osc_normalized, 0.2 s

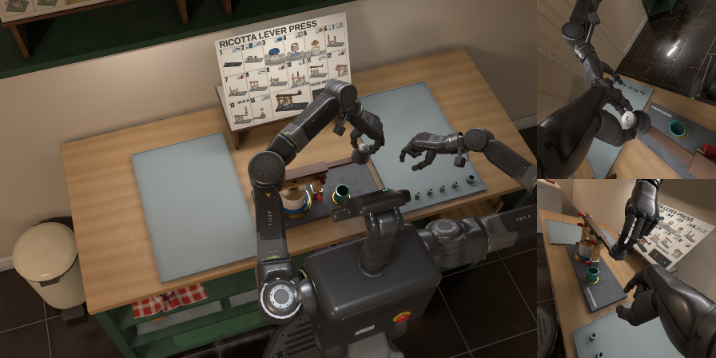R 352 -328 180, 1 37 -93, 76 60 25, 15, tips 15 26 124, 15 69 125, 7 43 74, -10 41 66, -22 39 60. L 420 -197 238, 2 4 -100, 55 83 5, 30, tips 14 -25 125, 24 -69 126, 5 -69 125, -10 -43 56, -22 -42 51. Base. Camera -410 425 1708, 48 -19 -86, -35 -94 1

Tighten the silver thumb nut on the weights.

[0.003, 0.003, 0.000, 0.000, 0.000, 0.000, 0.68, 0.000, 0.000, 0.000, 0.000, 0.000, 0.000, 0.000, 0.000, 0.000, 0.000, 0.000, 0.000, 0.000, 0.000, 0.000, 0.002, 0.003, 0.000, -0.005, -0.022, 0.579, 0.21, 0.000, 0.010, 0.000, 0.000, -0.008, 0.000, 0.000, -0.012, 0.000, 0.002, 0.007, 0.031, 0.000, 0.011, 0.027, 0.000, 0.000, 0.000]
